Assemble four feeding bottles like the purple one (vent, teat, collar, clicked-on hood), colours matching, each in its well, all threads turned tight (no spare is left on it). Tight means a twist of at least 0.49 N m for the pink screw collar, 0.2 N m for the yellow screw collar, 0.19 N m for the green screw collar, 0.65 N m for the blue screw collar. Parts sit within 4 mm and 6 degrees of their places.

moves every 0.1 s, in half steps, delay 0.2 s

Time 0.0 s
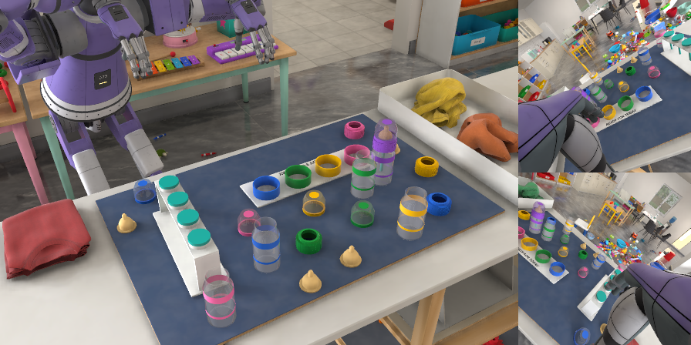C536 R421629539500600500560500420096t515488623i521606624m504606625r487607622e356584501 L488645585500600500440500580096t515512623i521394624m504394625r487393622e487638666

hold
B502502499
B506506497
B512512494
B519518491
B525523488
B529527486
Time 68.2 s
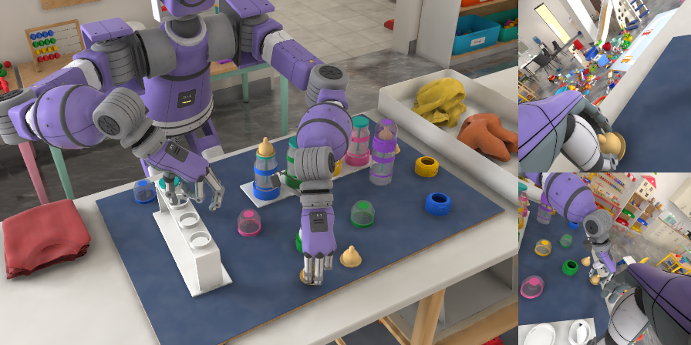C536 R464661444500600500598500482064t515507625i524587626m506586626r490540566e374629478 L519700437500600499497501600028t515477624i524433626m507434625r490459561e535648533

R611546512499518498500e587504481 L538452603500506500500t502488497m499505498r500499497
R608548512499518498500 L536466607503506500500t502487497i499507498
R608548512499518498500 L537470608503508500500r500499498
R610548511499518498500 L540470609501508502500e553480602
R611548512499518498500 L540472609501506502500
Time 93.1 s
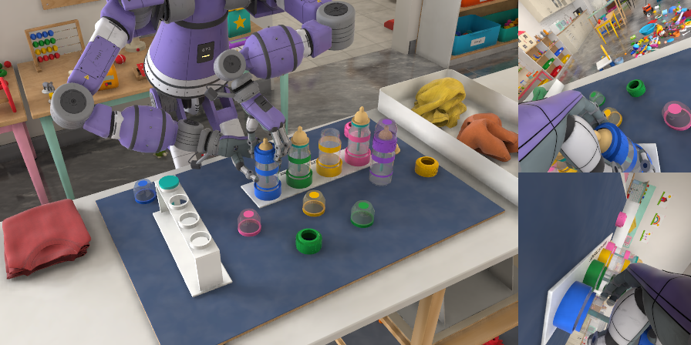C536 R496695514559528424579500561050t515514625i524579625m507579625r490543556e383648521 L497678512500600500420500560052t515488625i524421626m506421626r490460566e544618561

L500500500500606500500t501473495i499511499m500511498r500500497
L500500500501604502500t500473494i499513498m500514497r500500497
L500500500501602502500r500500497e541470547
L500500500500598503500t500474495r500500497
L500500500500584503500r500499497
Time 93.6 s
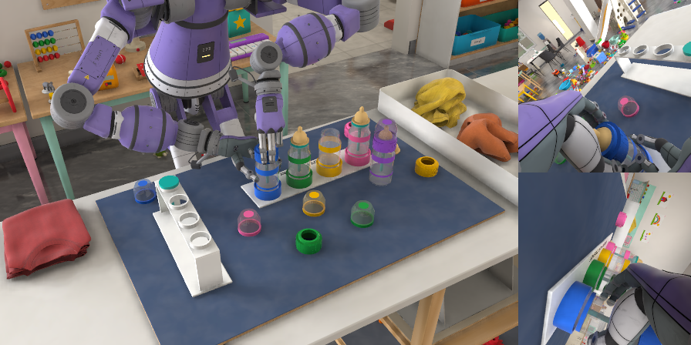C536 R496695514559528424579500561050t515514625i524579625m507579625r490543556e383648521 L497678512501600501502499600050t516486624i524420625m506421625r490460562e561613576

L500500500500572503500
L502500499498566501500r500499497
L500500497500566500500e493506490
L499500498500570500500
L498498501500572500500r500499499e485538482
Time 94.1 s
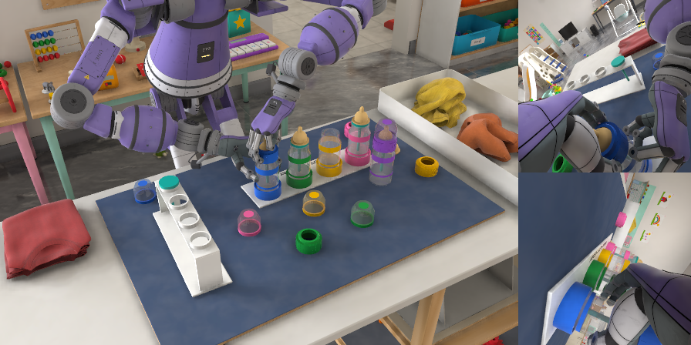C536 R496695514559528424579500561050t515514625i524579625m507579625r490543556e383648521 L497678512501600501571499571050t516486624i524420625m506421625r490459558e563606579

L500500503500582500500
L498500501500594500500
L498500501500602500500e441524441
L500498500500604500500
L500498500500602500500e421502436
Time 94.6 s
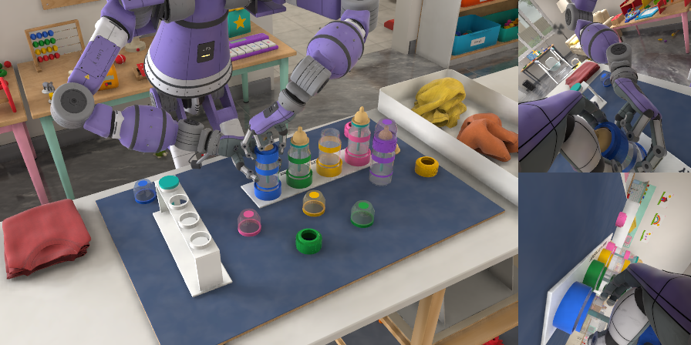C536 R496695514559528424579500561050t515514625i524579625m507579625r490543556e383647521 L497678512501600500600499505050t516486624i524420625m506421625r490458556e557616572

L501498502500604500500t499473495r500499500
L501500502499606498500
L500500500499604498500e415488455
Ri499478495m499478494 L500498500500572497500
L503496500499530496500
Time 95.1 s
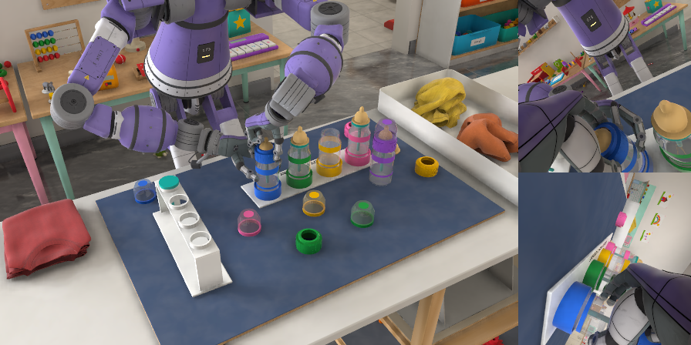C536 R496695514559528424579500561050t515514625i524579625m507579625r490543556e383648521 L497678513499600499560500420050t515486624i524420625m506421625r490457556e536618556

hold
L503498500499502498500
hold
Rt505541487i498479496m499479494
hold
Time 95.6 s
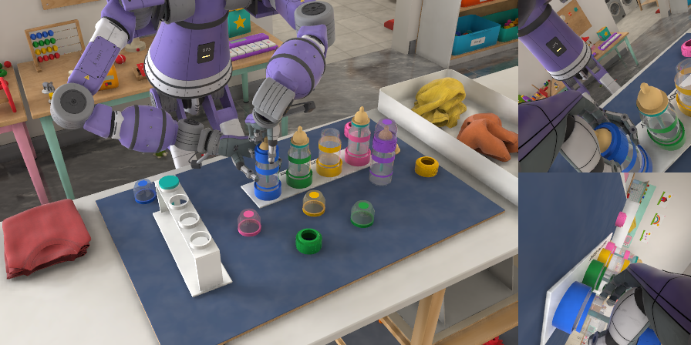C536 R496695514559528424579500561050t515514625i525579625m507579625r490543556e383648521 L497678513500600499531499405050t515486625i524421625m506421625r490457556e529616553

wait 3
L500496500t501482497i499508499m500509498
Lt500496500i500502500m500502500
L500494500t500501500i500499500m500499500
L500494500500494500500t500501500i500498500m500499500
L500496500500458500500t500501500i500498500m500498500
L500498500500418500500t500502500i500498500m500498500
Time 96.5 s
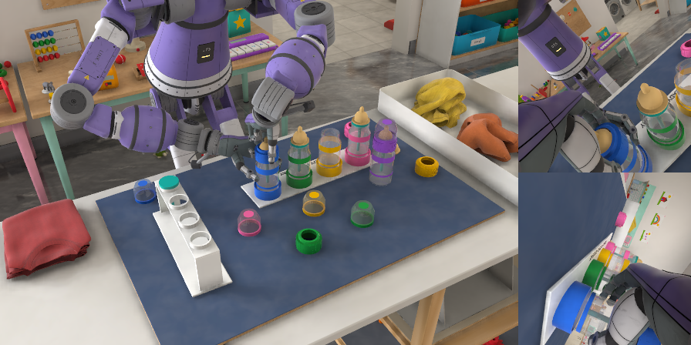C536 R496695514559528424579500561050t515514625i524579625m507579625r490543556e383648521 L497678513500600499531499405053t515488625i524420625m506420626r490457556e529616553

L502500499500398500500t500506500i500494500m500493500r500501502e581504546
L502502499501394502500t500506500i500494500m500493500r500502506
L500500500501396502500r500503507e584496561
L500502500500394500500r500502506
L500500500498396501500r500501504e573482566
